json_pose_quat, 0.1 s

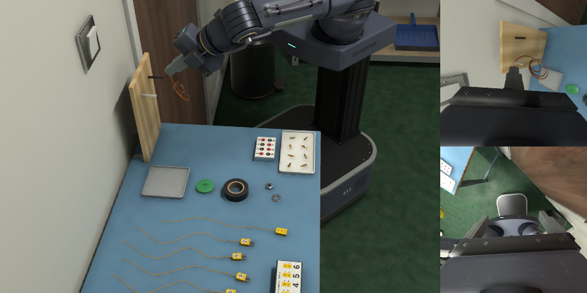R 374 -49 1225, 0 0 -100, 0 -100 0, 110. L 718 226 1076, 45 -62 -64, -44 47 -76, 0. Camera 1201 1126 1759, -41 -61 -68, -80 60 -5
{"right": {"position": [0.374, -0.049, 1.225], "rotation": [0.001, 1.000, 0.000, 0.000], "gripper": 0.110}, "left": {"position": [0.718, 0.226, 1.076], "rotation": [0.117, -0.314, 0.850, -0.406], "gripper": 0.000}}

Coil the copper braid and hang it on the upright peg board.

{"right": {"rotation": [0.000, 1.000, 0.000, 0.000]}, "left": {"position": [0.719, 0.226, 1.075], "rotation": [0.138, -0.267, 0.871, -0.389]}}
